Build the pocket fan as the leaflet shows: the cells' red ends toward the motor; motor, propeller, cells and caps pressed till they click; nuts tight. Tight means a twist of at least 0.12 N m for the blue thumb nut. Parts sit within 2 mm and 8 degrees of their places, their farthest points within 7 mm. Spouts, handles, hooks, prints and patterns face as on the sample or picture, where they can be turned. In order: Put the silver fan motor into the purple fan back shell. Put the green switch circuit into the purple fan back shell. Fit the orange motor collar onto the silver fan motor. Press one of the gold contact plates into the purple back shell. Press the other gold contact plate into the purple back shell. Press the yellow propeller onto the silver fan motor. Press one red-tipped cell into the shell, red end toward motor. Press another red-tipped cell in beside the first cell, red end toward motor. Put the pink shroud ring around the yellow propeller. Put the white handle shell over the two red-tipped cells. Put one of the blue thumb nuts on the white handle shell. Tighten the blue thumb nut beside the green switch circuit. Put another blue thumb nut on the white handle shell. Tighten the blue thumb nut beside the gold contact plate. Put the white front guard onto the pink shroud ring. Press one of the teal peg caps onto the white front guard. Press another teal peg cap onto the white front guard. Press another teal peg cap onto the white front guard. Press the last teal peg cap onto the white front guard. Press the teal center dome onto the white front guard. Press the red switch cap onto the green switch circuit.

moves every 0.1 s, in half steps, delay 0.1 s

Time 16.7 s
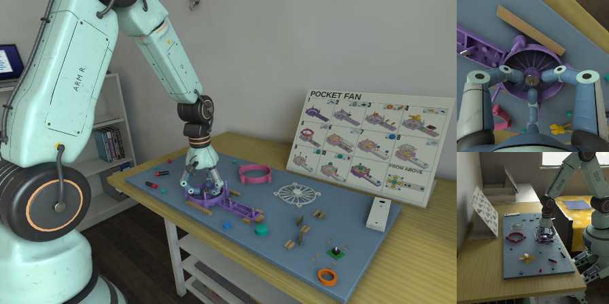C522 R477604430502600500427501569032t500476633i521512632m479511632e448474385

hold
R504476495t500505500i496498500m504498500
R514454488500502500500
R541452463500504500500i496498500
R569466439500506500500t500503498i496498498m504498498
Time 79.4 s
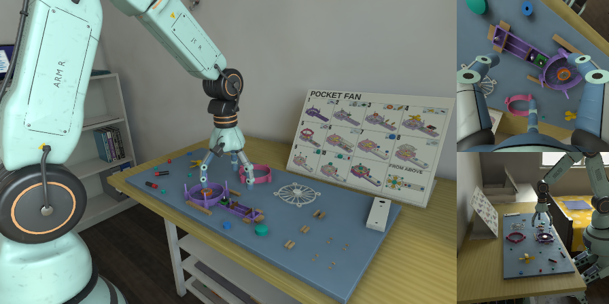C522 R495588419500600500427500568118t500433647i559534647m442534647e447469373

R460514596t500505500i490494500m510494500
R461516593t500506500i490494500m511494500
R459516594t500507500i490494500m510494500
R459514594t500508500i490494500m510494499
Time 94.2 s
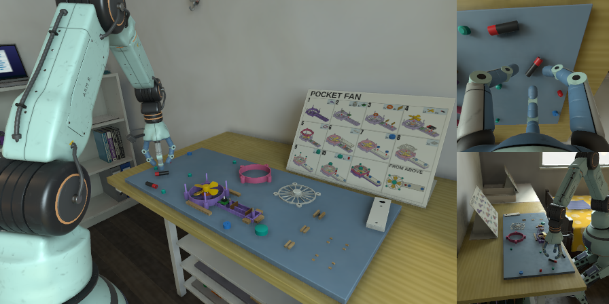C522 R436596472500600499475501597043t500465647i523513647m476514647e435482404

R497510504t500508497i487493495m513492495
R498506501502500499500t500503499i497499499m503498499
R500502500t500511498i491495496m509495496
Rt500500502i506503503m494504503
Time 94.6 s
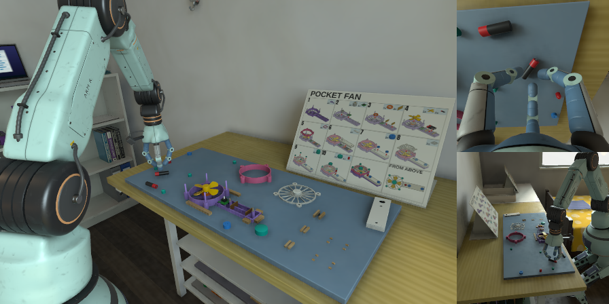C522 R434599474500600500476500597026t500474645i516509644m484509644e434483405

Rt500502500i498499500m502499500
Rt500497502i507504503m493504503
hold
hold
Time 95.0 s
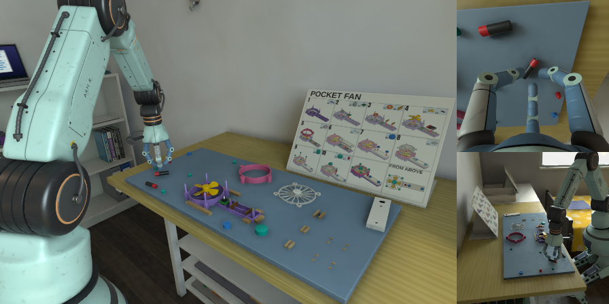C522 R435598474500600500476500597028t500476646i518511646m482511646e434483405

R502512499500508500500
R502526499500514500500
R502526499498512501500
R502518499
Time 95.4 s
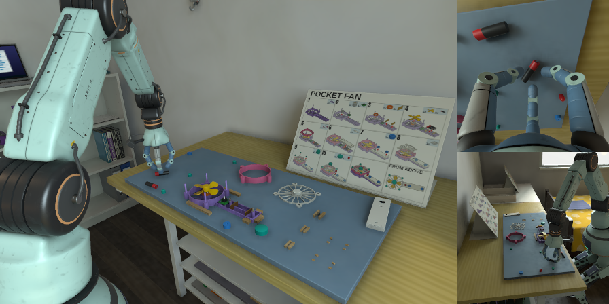C522 R435601473500600500481500598034t500475647i521512647m479512647e434484406

R500512500
R500510500
hold
hold
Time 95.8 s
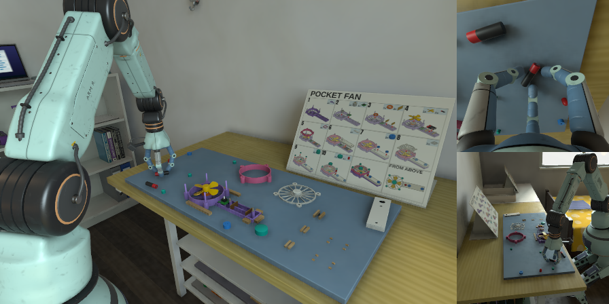C522 R435605473500600500483500599034t500475647i521512647m479512647e435485408

hold
Rt500506500i496497500m504497500
hold
Rt500506500i496497500m505497500
Rt500506500i495498500m505498500
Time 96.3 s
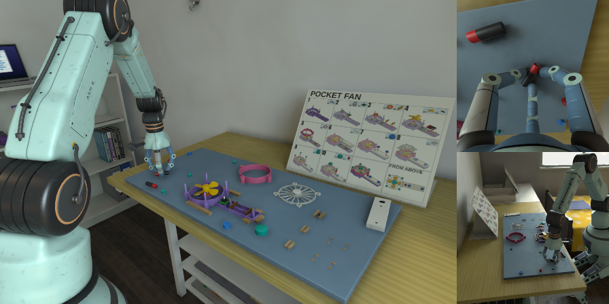C522 R435605473500600500483500599027t500479647i519511647m481511647e435486408

Rt500506500i495498500m505498500
Rt500506500i495498500m505497500
Rt500500499i495497499m505497499
Ri495496499m505496499
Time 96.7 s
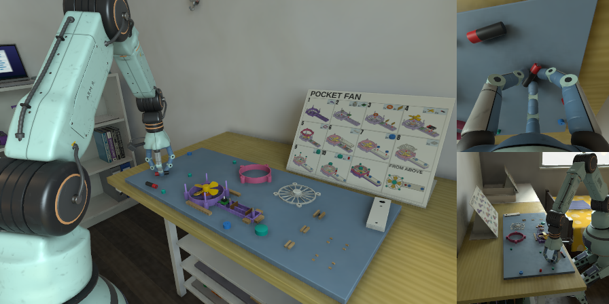C522 R435604473500600500483500599017t500484648i514509647m486509647e435485408

Ri495496499m506496499
Ri496496500
Ri495496500m505496500
Ri495496499m505496499
